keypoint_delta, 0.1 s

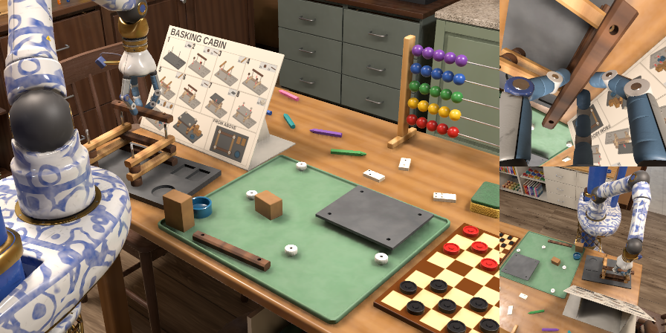R -301 687 1579, -2 100 -4, 56 5 83, 22, tips 0 -25 147, 15 9 145, -12 8 146. Base. Camera 840, -2 48 88, 100 4 0

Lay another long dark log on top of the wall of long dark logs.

R499502500511501513494500487t500507497i501496500m500494499 B500500500
